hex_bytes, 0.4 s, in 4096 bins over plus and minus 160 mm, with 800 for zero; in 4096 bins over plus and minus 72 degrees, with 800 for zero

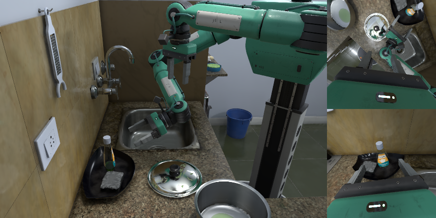R -109 526 824, -88 38 -28, -30 0 96, 100. L 53 282 814, 0 100 0, -70 0 72, 59. Camera 1518, 0 44 90, 100 -1 0

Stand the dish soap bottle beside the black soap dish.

done
